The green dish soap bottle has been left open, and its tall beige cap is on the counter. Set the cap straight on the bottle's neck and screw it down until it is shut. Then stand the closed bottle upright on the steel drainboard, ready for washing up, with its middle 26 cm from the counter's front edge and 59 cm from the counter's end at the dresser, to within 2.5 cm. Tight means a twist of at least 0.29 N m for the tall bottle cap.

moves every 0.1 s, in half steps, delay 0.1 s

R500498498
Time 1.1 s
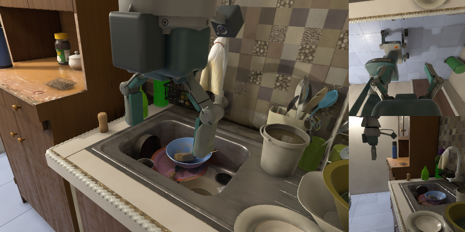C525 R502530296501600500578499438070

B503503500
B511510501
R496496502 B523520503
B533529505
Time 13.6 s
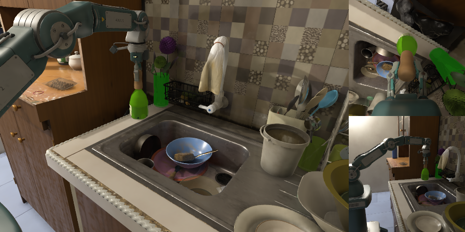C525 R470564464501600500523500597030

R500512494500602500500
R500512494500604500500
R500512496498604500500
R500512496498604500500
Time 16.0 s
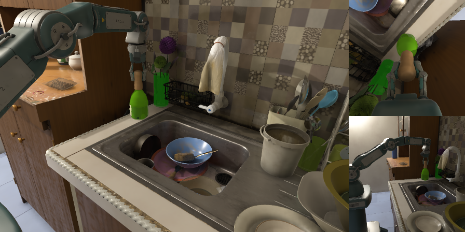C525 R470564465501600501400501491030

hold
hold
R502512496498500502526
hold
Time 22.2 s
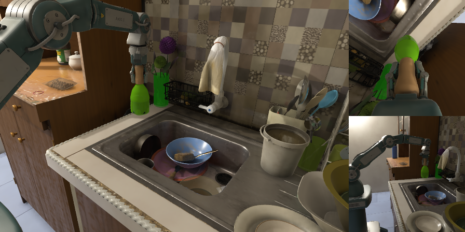C525 R473564455500600500402500478034

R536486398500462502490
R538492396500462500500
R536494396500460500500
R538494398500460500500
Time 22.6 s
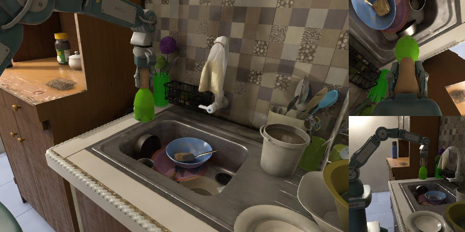C525 R481562434500600500413500451034

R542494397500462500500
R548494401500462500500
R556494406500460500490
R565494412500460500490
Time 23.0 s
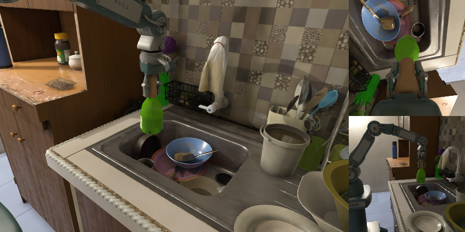C525 R491562413500600500431500428032

R571494416500460500490
R577496421500460500500
R582496429500462500500
R584498431500462500500
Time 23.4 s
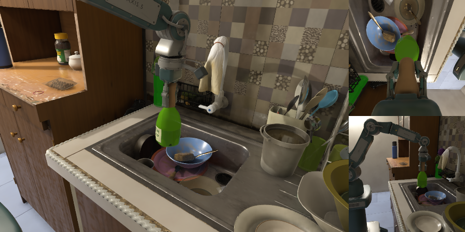C525 R507562396500600500455500411032

R584496431500460500500
R586496433500460498500
R586498435500460498500
R586500437500460500500
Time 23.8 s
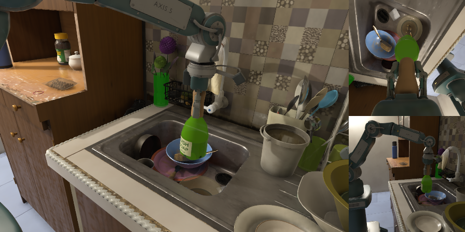C525 R525562382500600500482500402032

R588502438500462500500
R589506444500462498500
R585508451500460498500
R576510459500460500500
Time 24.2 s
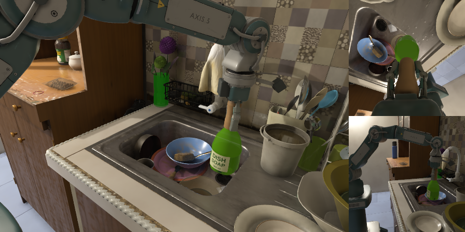C525 R545564369500600500511500401032

R564514466500462500500
R553516477500468498500
R541514487502476498500
R528512494
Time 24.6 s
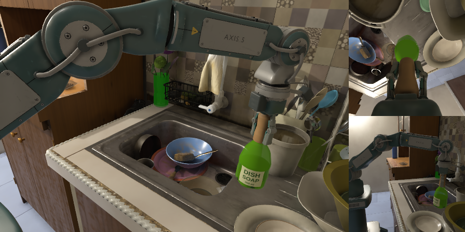C525 R559568363500600500537500407032

R516510497500496500500
hold
hold
hold
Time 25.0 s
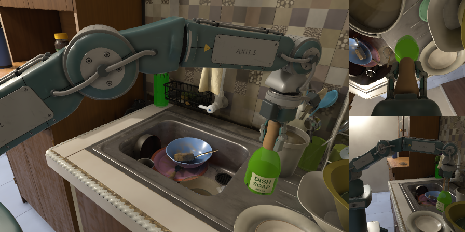C525 R562570363500600500540500408032

hold
hold
R496494502
R494494504
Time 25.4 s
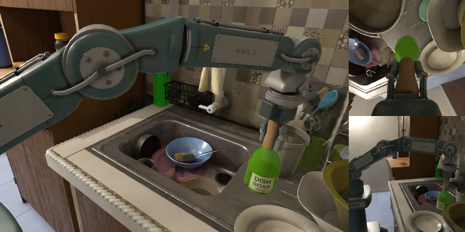C525 R562570363500600500540500408032

hold
hold
hold
R498502498
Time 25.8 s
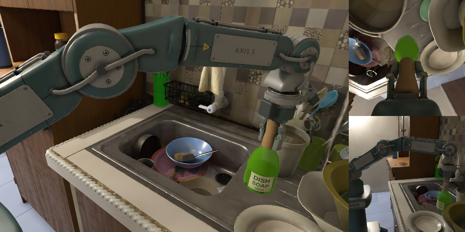C525 R562570363500600500540500408032

R496510498
R496512498
R496508500
R498506500
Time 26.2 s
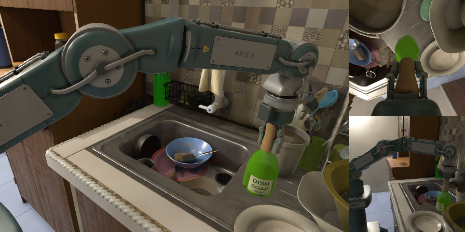C525 R562573363500600500540500408032

R498504500500500500527
R498504500
hold
R496504498500500500500
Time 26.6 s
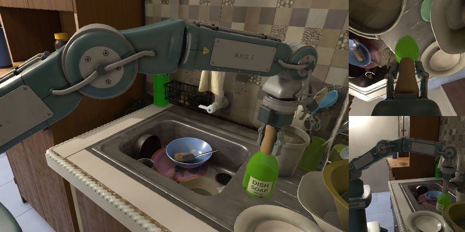C525 R562573363500600500540500408049

hold
hold
hold
hold
R498488500500500500511
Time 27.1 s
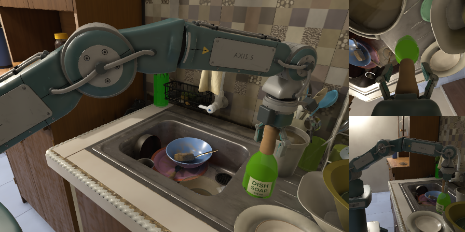C525 R562574363500600500540500408059

R496472498
R492452496
R486440495
R467436486
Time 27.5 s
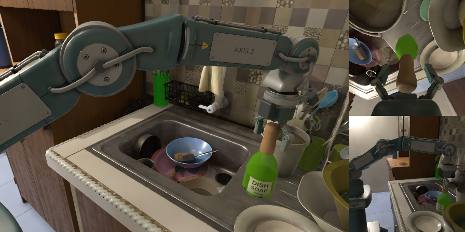C525 R561567363500600500540500408070

R447436477
R430446470
R424458469
R430468470
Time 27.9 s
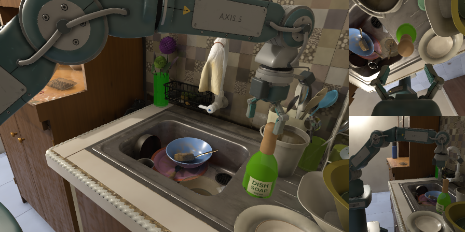C525 R549556358500600500540500408070

R440474476
R453480481
R465482486
R479488491
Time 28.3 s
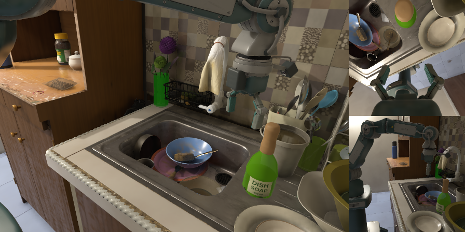C525 R538551353500600500540500408070

hold
hold
hold
hold
hold
